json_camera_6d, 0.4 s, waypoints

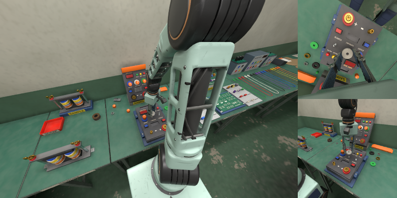R 22 88 689, 0 70 71, -47 62 -62, 40. Base. Camera 681, 0 -69 -72
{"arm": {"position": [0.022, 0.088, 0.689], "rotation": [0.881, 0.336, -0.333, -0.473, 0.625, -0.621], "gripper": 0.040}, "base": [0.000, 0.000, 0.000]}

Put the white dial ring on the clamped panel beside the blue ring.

{"arm": {"position": [0.022, 0.090, 0.692], "rotation": [0.885, 0.332, -0.325, -0.465, 0.633, -0.619], "gripper": 0.026}, "base": [0.000, 0.000, 0.000]}
